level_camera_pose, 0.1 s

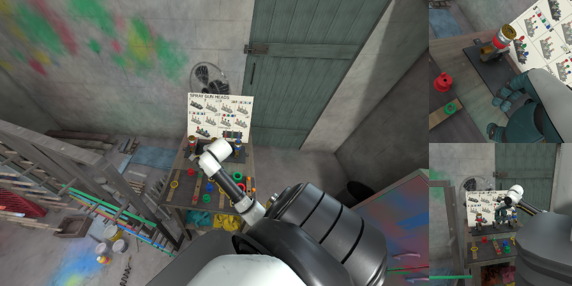R -26 593 452, 1 100 0, -32 0 95, 24, tips 15 27 124, 23 66 126, 6 67 126, -10 40 66, -21 39 59. Base. Head -40 45. Camera 1538, 0 71 70, 100 0 0
R493648363501600500468500595024t500500500i500500500m500500500r500500500l500500500 B500500500 E500500

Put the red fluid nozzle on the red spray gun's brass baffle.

R488653353500600500439500579025t500499500
